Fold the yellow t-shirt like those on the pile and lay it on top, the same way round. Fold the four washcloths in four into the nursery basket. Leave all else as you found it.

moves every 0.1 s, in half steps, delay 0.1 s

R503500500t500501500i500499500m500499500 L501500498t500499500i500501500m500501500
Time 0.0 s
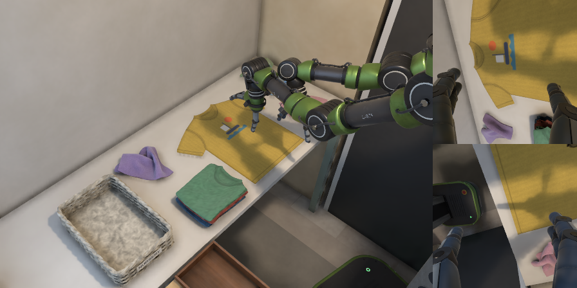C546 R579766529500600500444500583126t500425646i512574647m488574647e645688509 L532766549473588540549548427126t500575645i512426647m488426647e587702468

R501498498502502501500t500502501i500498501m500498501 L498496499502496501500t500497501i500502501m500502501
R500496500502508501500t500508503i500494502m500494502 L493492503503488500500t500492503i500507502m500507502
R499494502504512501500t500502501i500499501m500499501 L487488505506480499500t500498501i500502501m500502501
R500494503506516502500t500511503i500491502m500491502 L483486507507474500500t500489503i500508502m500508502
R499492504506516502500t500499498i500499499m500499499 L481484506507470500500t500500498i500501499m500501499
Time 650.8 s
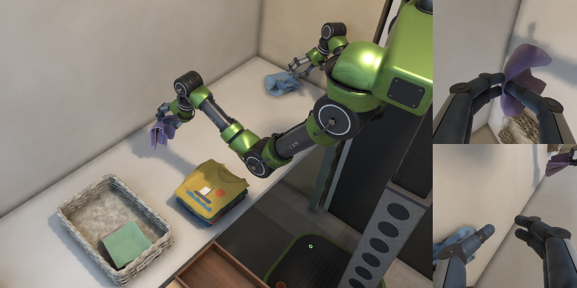C546 R588761609422562486443422473030t500476646i512523647m488522647e644748536 L454758530436567536558574466001t500510642i512492644m488491645e543737463

L408494460500518497500
L416494463500516497500
L427494468500514497500
L439496472498512499500
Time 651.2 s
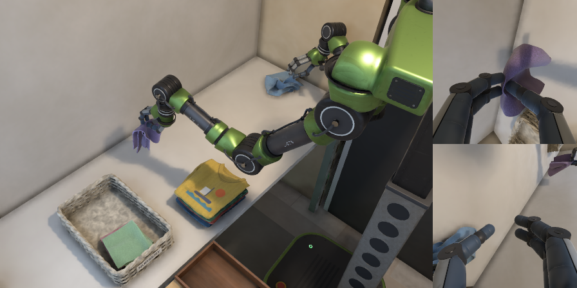C546 R588761609422562486443422473030t500476646i512523647m488522647e644749536 L440757524440569542556573460001t500510642i512492644m488491645e533732462

L455496481
L469498485500506500500
L482498490
hold
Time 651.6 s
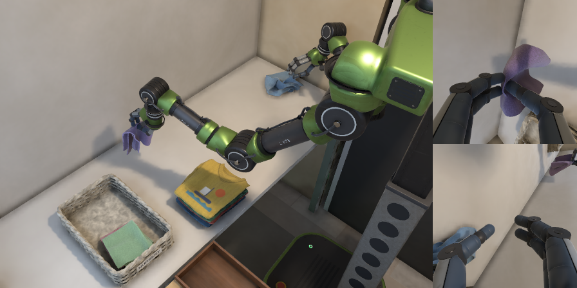C546 R588761609423562486443422473030t500476646i512523647m488522647e644749536 L433757522443569544554572457001t500510642i512492644m488491645e527728462

hold
hold
hold
hold
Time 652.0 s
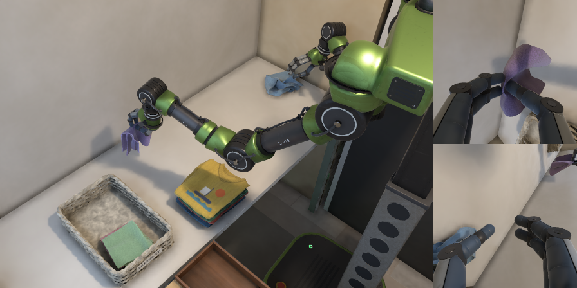C546 R588761609423562486443422473030t500476646i512523647m488522647e644749536 L432757521443569545554572457001t500510642i512492644m488491645e527727462

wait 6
R501504498 L501504498
R501518498e501518498 L501518498e499516502
R501536498e501536498 L501536498e499534502
R501556498e502552497 L501556498e500550500
R501564498e501558496 L501564498e500556500
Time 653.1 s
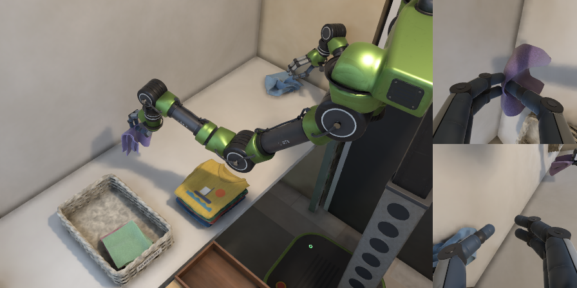C546 R588763609422562486443422473030t500476646i512523647m488522647e644750536 L432759521443569544554572457001t500510642i512492644m488491645e527729462

R503566500e501558496 L501564498e500558500
R503562500e502558497 L501560498e500558500
R503552500e500558500 L503550500e499556502
R501536498e499548504 L503534500e496544502
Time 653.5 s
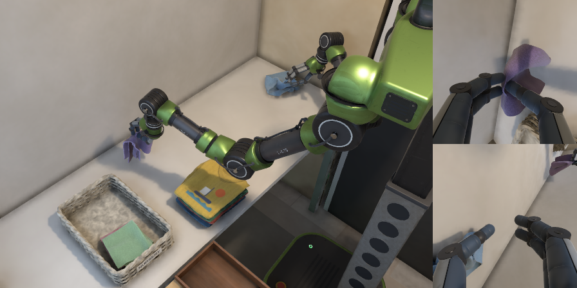C546 R588773609422562486443422472030t500476646i512523647m488522647e645759536 L432768521443569544554572457001t500510642i512492644m488491645e527738462

R501518498
L501506498
hold
hold
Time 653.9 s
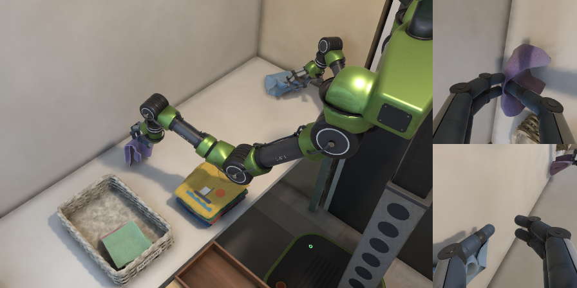C546 R588777609422562486443422473030t500476646i512523647m488522647e644765536 L432773521443569545554572457001t500510642i512492644m488491645e527743462

hold
hold
hold
hold
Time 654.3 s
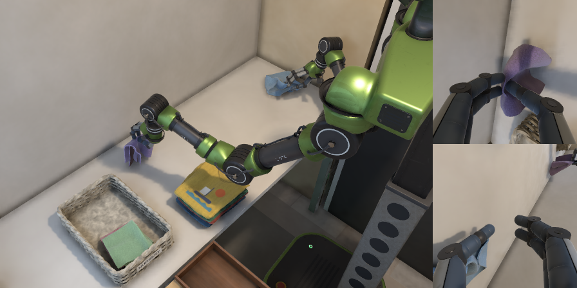C546 R588777609423562486443422473030t500476646i512523647m488522647e644765536 L432773521443569545554572457001t500510642i512492644m488491645e527743462

hold
hold
hold
hold
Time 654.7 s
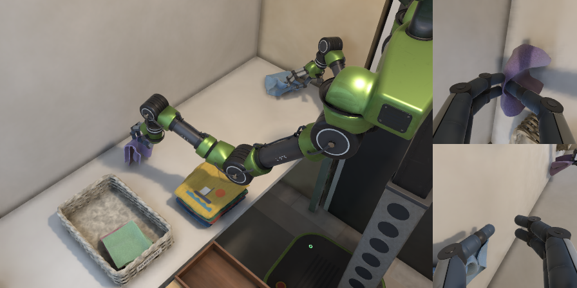C546 R588777609423562486443422473030t500476646i512523647m488522647e644765536 L432773521443569545554572457001t500510642i512492644m488491645e527743462

hold
hold
L493500495
L484500491500502500500
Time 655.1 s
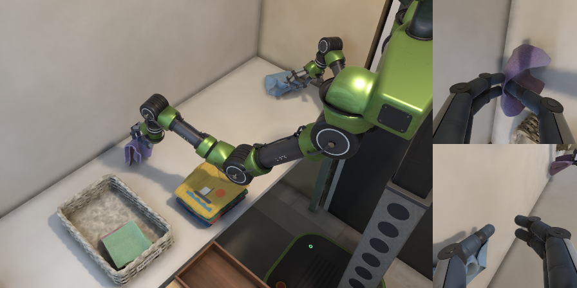C546 R588777609423562486443422473030t500476646i512523647m488522647e644765536 L432773521443569545554572457001t500510642i512492644m488491645e527743462

L467500484
L452500478500504500500
L435498471502504501500
L425498464500504503500
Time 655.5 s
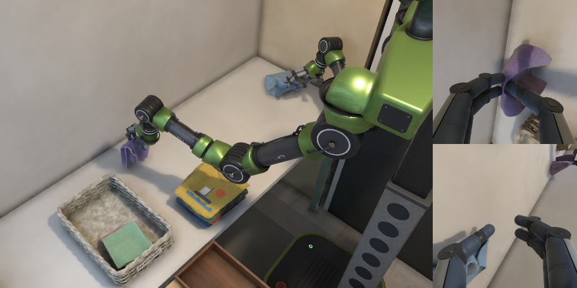C546 R588777609422562486443422473030t500476646i512523647m488522647e644765536 L427773519444569545554572456001t500510642i512492644m488491645e524741461

L419498458502504504500
L418500452500504503500
L422498448503504502500
L426498445503504502500
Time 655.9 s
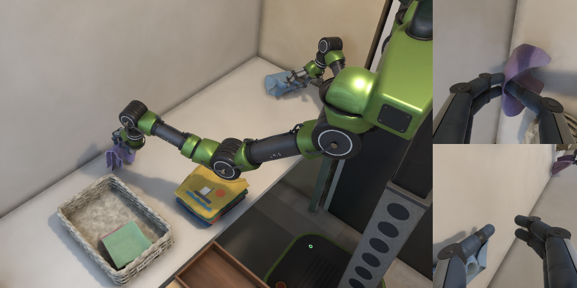C546 R588777609422562486443422473030t500476646i512523647m488522647e644765536 L415773513444568547552573456001t500510642i512492644m488491645e516735460

L434498441505504503500
L439500437504504505500
L441500431505504506500
L439500427506504509500
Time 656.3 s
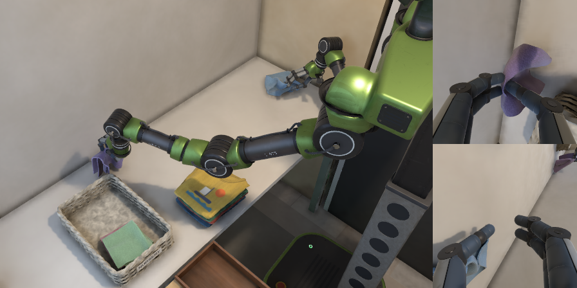C546 R588777609423562486443422473030t500476646i512523647m488522647e644765536 L404773504444566550550575456001t500510642i512492644m488491645e509728456

L438502425508504510500
L439502423509502511500
L441502424509502511500
L444502426511502512500
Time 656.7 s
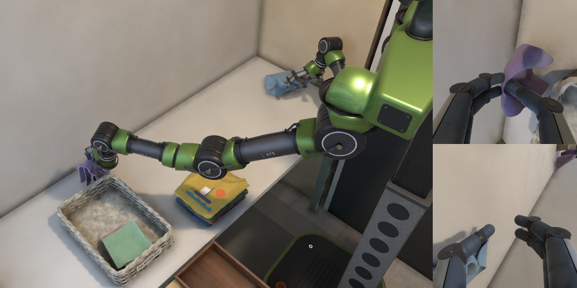C546 R588777609423562486443422473030t500476646i512523647m488522647e644765536 L395773493442561553545579458001t500509642i512492644m488491645e503723451

L450500433509502511500
L457502440508500510500
L466500454507500507500
L479500468
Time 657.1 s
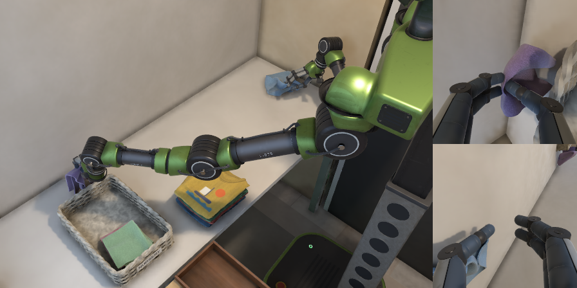C546 R588777609423562486443422473030t500476646i512523647m488522647e644765536 L387774484439556557540583462001t500509642i512492644m488491645e498717445

L488498479
L495498489500500503500
hold
hold
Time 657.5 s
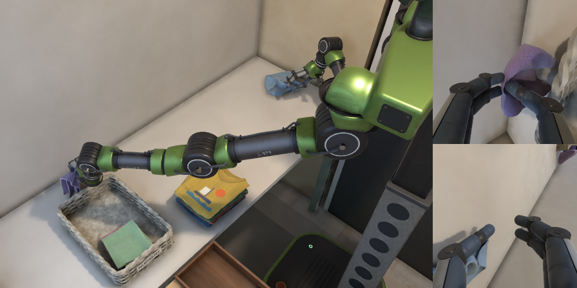C546 R588777609423562486443422473030t500476646i512523647m488522647e644765536 L384773480438554558539584463001t500509642i512492644m488491645e496712442

hold
hold
hold
hold
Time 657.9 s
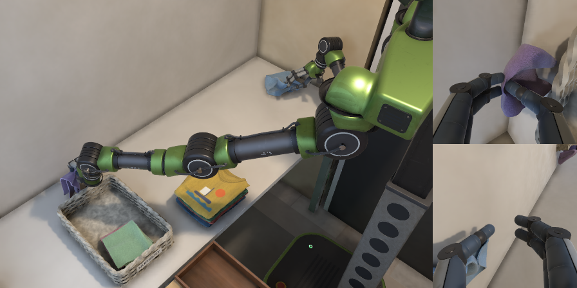C546 R588777609423562486443422473030t500476646i512523647m488522647e644765536 L384773480438553558539585463001t500509642i512492644m488491645e496712442

L502500501
hold
L502498501
hold
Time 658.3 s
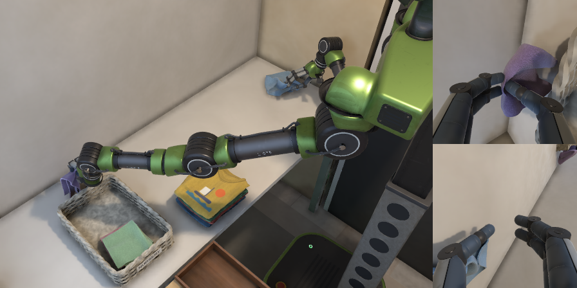C546 R588777609423562486443422473030t500476646i512523647m488522647e644765536 L384774481438553558539584463001t500509642i512492644m488491645e496712443

hold
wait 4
L505502496498500499500
L507506493498500496500
L514512488493500493500
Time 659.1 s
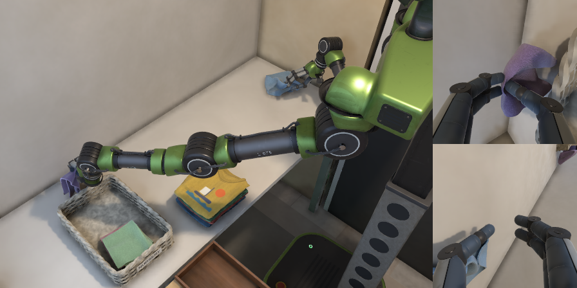C546 R588777609423562486443422473030t500476646i512523647m488522647e644765536 L384774481438554557539584463001t500509642i512492644m488491645e496712443

L516516484491500489500
L518518481489500488500
L519516479488500486500
L519514479488500489500
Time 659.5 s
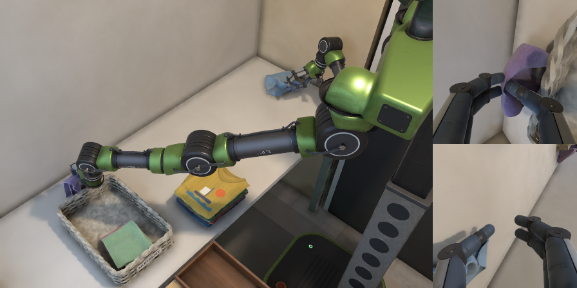C546 R588777609423562486443422473030t500476646i512523647m488522647e644765536 L386776478441560555544580459001t500509642i512492644m488491645e495710443

L520510482488500489500
L519508484490500490500
L519506484490500490500
L519504484490500490500
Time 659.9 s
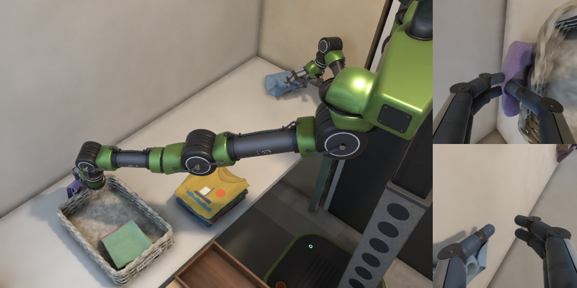C546 R588777609423562486443422473030t500476646i512523647m488522647e644765536 L389778476445566551548575455001t500509642i512492644m488491645e495709443

L520504482490500490500
L521504483492500490500
L521504483492500490500
L521504481490500490500
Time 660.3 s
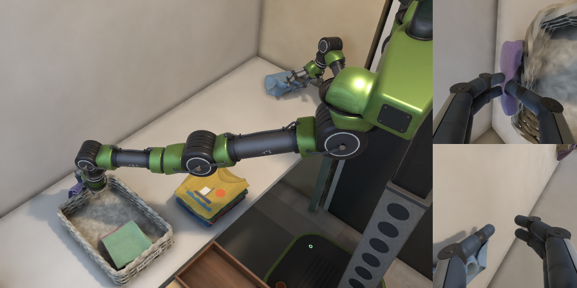C546 R588777609423562486443422473030t500476646i512523647m488522647e644765536 L392779473449571548552570451001t500510642i512492644m488491645e495710443

L522504479490500490500
L523504477488500489500
L526504477489500488500
L527504475489500488500
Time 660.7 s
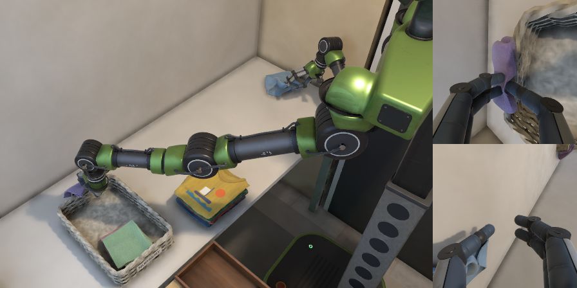C546 R588777609423562486443422473030t500476646i512523647m488522647e644765536 L395780470453576544556565448001t500510643i512492644m488491645e496712442

L526504474489500488500
L524504476489500488500
L521502478490500490500
L517502483493500493500
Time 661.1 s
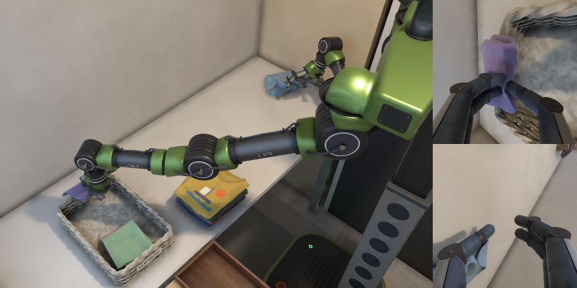C546 R588777609423562486443422473030t500476646i512523647m488522647e644765536 L398781466458582540560558444001t500510643i512492644m488491645e496713442

L515502486495500494500
hold
hold
hold
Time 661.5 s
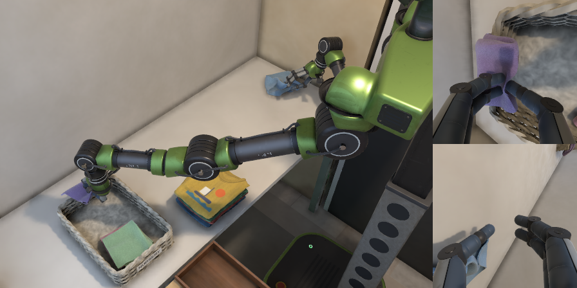C546 R588777609423562486443422473030t500476646i512523647m488522647e644765536 L400781464460584537561554443001t500510643i512492644m488491644e497714442

hold
hold
hold
hold
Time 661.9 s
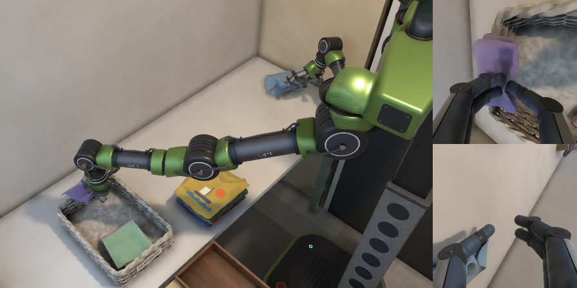C546 R588777609423562486443422473030t500476646i512523647m488522647e644765536 L400781464461584537562554443001t500510643i512492644m488491644e496714442

hold
hold
hold
L505500496
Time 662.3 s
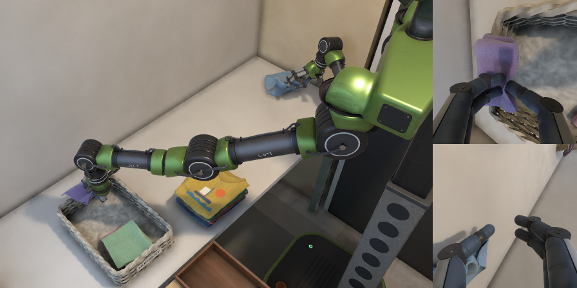C546 R588777609423562486443422473030t500476646i512523647m488522647e644765536 L400781464461584537562554443001t500510643i512492644m488491644e496714442

L506500495498500499500
L510502490
L513502485497500498500
L517504480495500497500
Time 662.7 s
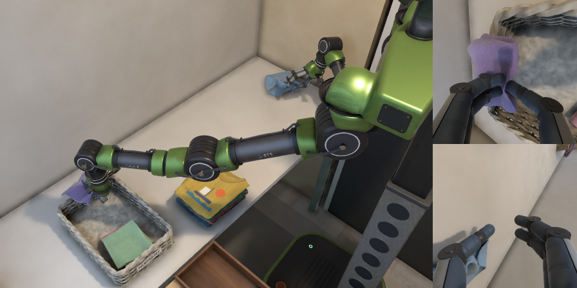C546 R588777609423562486443422473030t500476646i512523647m488522647e644765536 L401781464461584537562554442001t500510643i512492644m488491644e497714442

L522504476495500494500
L524504473495500494500
L525506471493500493500
L526508470493500493500
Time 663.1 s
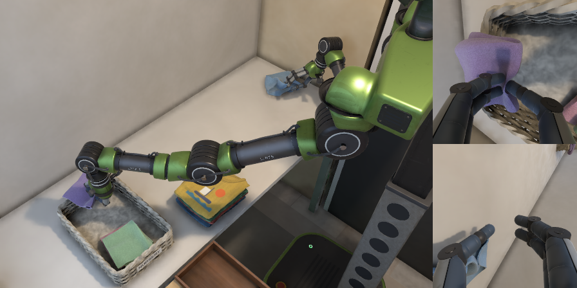C546 R588777609423562486443422473030t500476646i512523647m488522647e644765536 L404782460463586534563550441001t500510643i512492644m488491644e498718441

L525508468493500493500
L526508470493502493500
L526508470493502493500
L524508473495500494500
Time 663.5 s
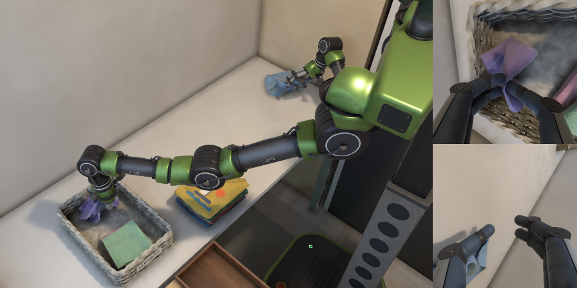C546 R588777609423562486443422473030t500476646i512523647m488522647e644765536 L408784455467589531565546439001t500510643i512492644m488491644e500721439

L521508473495500494500
L519512477495500494500
L518514478
L517516480495500497500t500475485
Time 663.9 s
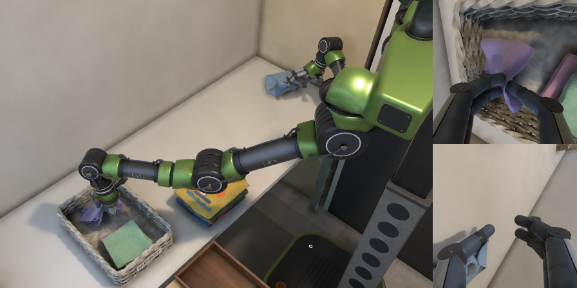C546 R588777609423562486443422473030t500476646i512523647m488522647e644765536 L411785451470591529566542438001t500510643i512492644m488491644e502724438

L517518480495500497500
L515518482495500497500
L514518483495500497500
L512516486
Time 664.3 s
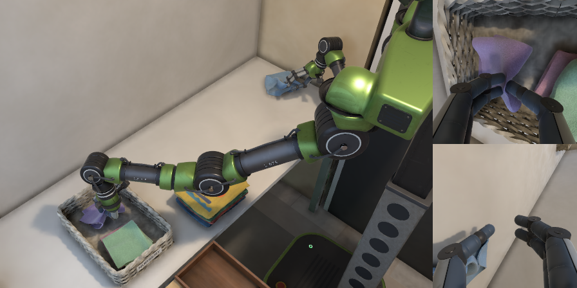C546 R588777609423562486443422473030t500476646i512523647m488522647e644765536 L413788449472592527567539437001t500510643i512492644m488491644e503726437

L507512490497500498500
L505508493
hold
hold
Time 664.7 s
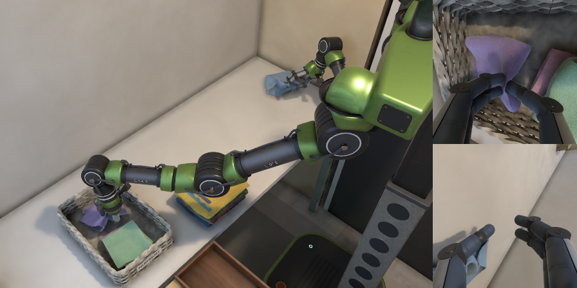C546 R588777609423562486443422473030t500476646i512523647m488522647e644765536 L414790447473593525567537436001t500510643i512493644m488492644e503726437

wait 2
L503500500
L504504498
L504508498
L503514495500500497500
L505518493
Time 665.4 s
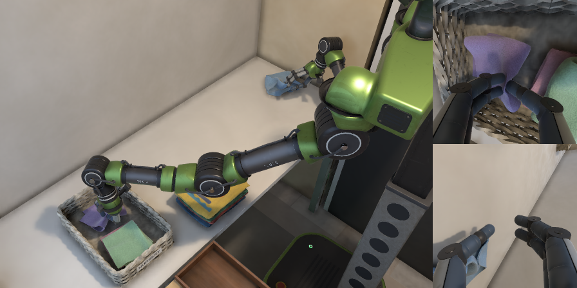C546 R588777609423562486443422473030t500476646i512523647m488522647e644765536 L414790447473593525567537436001t500510643i512493644m488492644e503726437

L505520493498500496500
L507522493
L507522493497500498500
L507522493
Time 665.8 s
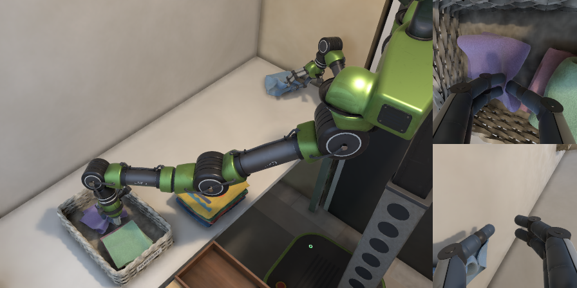C546 R588777609423562486443422473030t500476646i512523647m488522647e644765536 L415793446474594524568535436001t500510643i512493644m488492644e502725437

L506518495
L506514495498500499500
L505512496t500476486i500517492m500518491
L502506497i500516492
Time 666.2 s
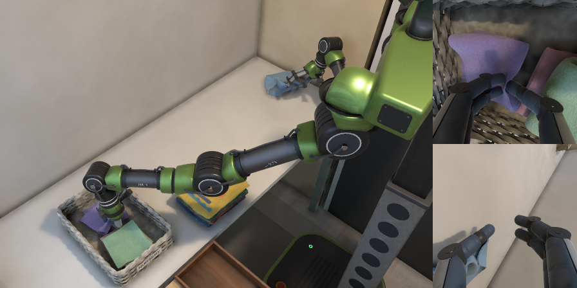C546 R588777609423562486443422473030t500476646i512523647m488522647e644765536 L415796445475594524568534436001t500510643i512493644m488492644e502725437

L501500498t500478488i500515493m500516492
Lt500481490i500512495m500513494
L501496498t500485493i500509497m500511496
L504496498t500489495i500506498m500507497
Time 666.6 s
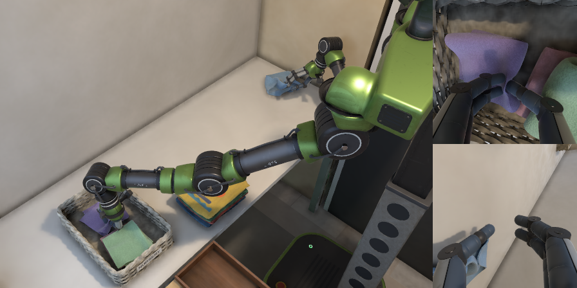C546 R588777609423562486443422473030t500476646i512523647m488522647e644765536 L415797445475594523568534435001t500510643i512493644m488491644e502725437

Lt500491496i500504499m500506498
L504496498t500494498i500502500m500503499
L501496498t500502501i500496502m500496501
L501496498t500507502i500492502m500492502
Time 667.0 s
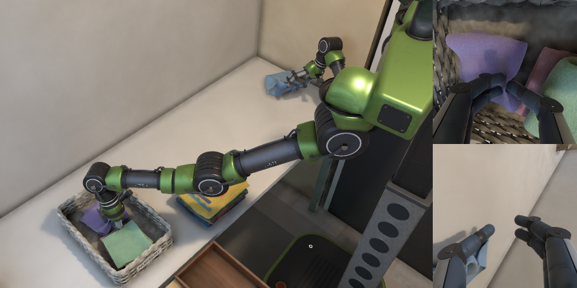C546 R588777609423562486443422473030t500476646i512523647m488522647e644765536 L416797445475594523568534435003t500511644i512491645m488491645e502725436

L501496498t500508502i500491502m500492502
L503494500t500509501i500492501m500492501
Lt500505500
L503496500t500503500i500496500m500496500
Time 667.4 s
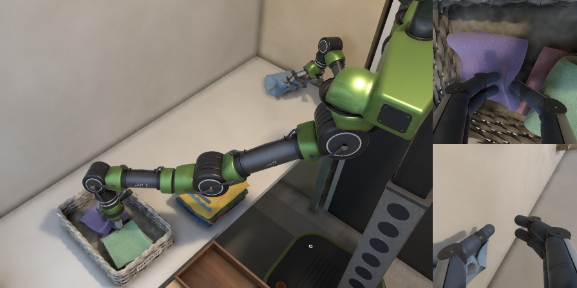C546 R588777609423562486443422473030t500476646i512523647m488522647e644765536 L415796445475594523568534435018t500519646i512483647m488483647e502725436

L503496500t500503500i500496500m500496500
L501496498
L501494498t500504500i500496500m500496500
hold
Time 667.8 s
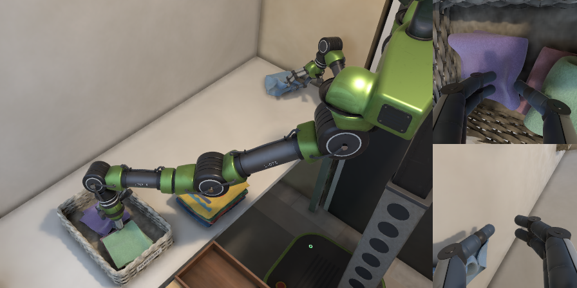C546 R588777609423562486443422473030t500476646i512523647m488522647e644765536 L416795445475594523568534435027t500523645i512478647m488478647e503725436

L501494498
hold
hold
hold
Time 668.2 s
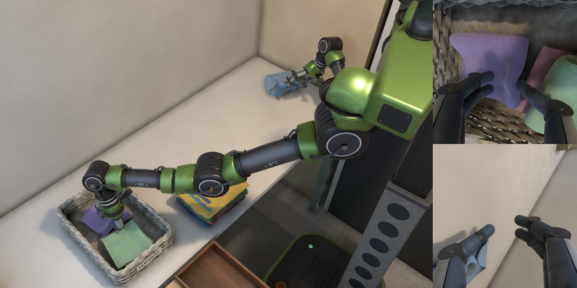C546 R588777609423562486443422473030t500476646i512523647m488522647e644765536 L416795445475594523568534435033t500525645i512476647m488476647e503725436

L503494500502500501500
L503488500503500502500
L503478500505500506500
L503468500507500507500
L503458500510500510500
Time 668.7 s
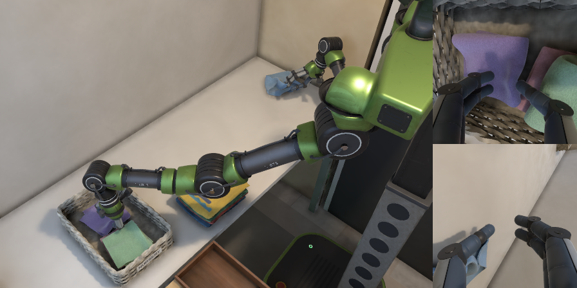C546 R588777609423562486443422473030t500476646i512523647m488522647e644765536 L416793445474594524568535436033t500526645i512476647m488476647e504727436

L503452500510500510500
L500450500511500512500
L500450500511500512500
L499450504512500514500
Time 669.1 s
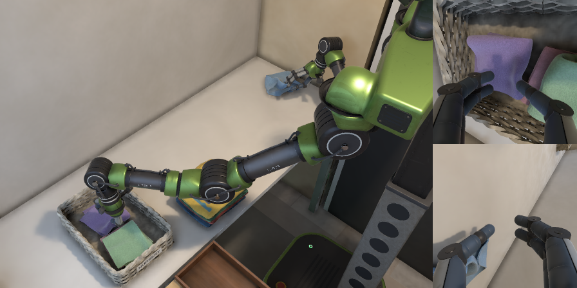C546 R588777609423562486443422473030t500476646i512523647m488522647e644765536 L416787445470591529566542438033t500526645i512476647m488476647e507732435

L500452507512500514500
L500450514516500516500
L500450517516500519500
L499450522519506518500
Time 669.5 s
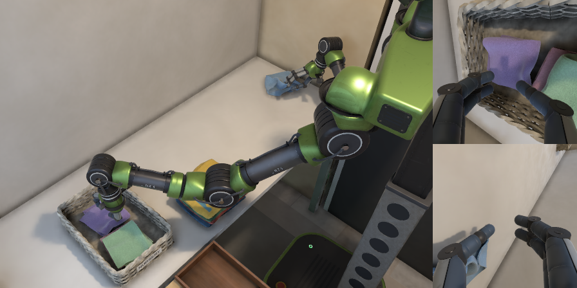C546 R588777609423562486443422473030t500476646i512523647m488522647e644765536 L415779446463586534563550441033t500526645i512476647m488476647e510735433

L498450523520508517500
L497452525516500516500
L500458524510490517500
L499466522507488515500
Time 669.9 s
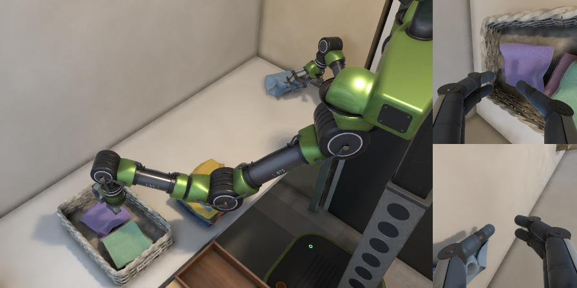C546 R588777609423562486443422473030t500476646i512523647m488522647e644765536 L414771450456579543556561445033t500526645i512476647m488476647e512738433

L501476516
L500486510
hold
hold
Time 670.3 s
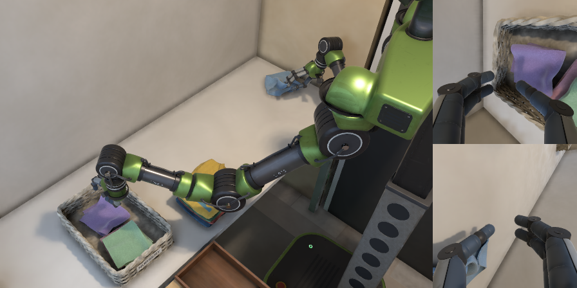C546 R588777609423562486443422473030t500476646i512523647m488522647e644765536 L414767453449575543555566449033t500526645i512476647m488476647e514740434

hold
L503498500
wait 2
R501490498e501492498 L503490500e503492500
R501474498e501474498 L503474500e503476500
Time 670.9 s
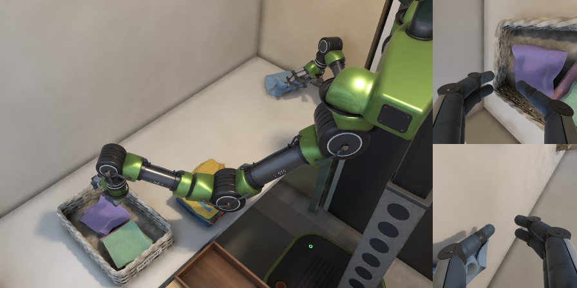C546 R588777609423562486443422473030t500476646i512523647m488522647e644765536 L414767453449575543555566449033t500526645i512476647m488476647e514740434

R503454500e500456500 L501452498e500458500
R503438500e499446502 L501436498e500444500
R503432500e499442504 L501430498e497440500
R501434498e499442502 L501434498e500442500
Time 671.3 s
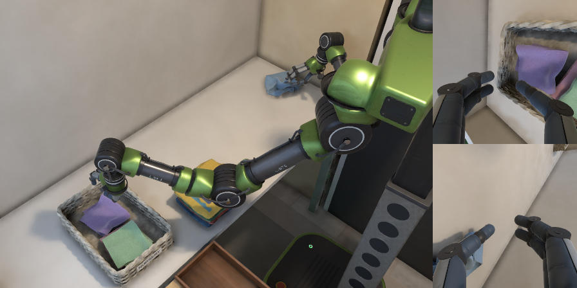C546 R588770609422562486443422473030t500476646i512523647m488522647e644760537 L414760453449575543555566449033t500526645i512476647m488476647e514735434

R500442500e500442500 L503444500e502444501
R500456500e502446494 L503458500e504450501
hold
hold
